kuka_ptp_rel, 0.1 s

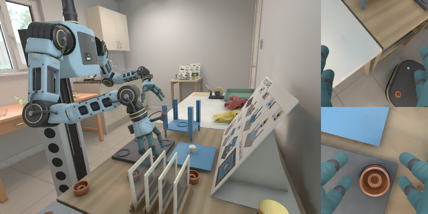R joints -9 20 8 112 18 -86 99, 432 -351 44, 32 -5 -95, -16 -99 0, 64, tips 19 -41 131, 19 39 132, -19 41 131, -19 -40 131. L joints -9 40 -8 123 -112 68 -127, 405 145 130, 28 -65 -71, -89 -46 7, 112, tips 19 66 131, 19 -66 131, -19 -66 131, -19 66 131. Torso joints 770. Base. Camera 473 -875 349, -2 96 -26, 100 1 -6

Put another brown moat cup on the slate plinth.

R: PTP_REL {A1 0.37, A2 0.47, A3 0.93, A4 1.99, A5 0.82, A6 -2.52, A7 0.06}
R: GRIP(69.6)
R: SET_ring({ring_x 0.0, ring_y 1.1, ring_z 0.1})
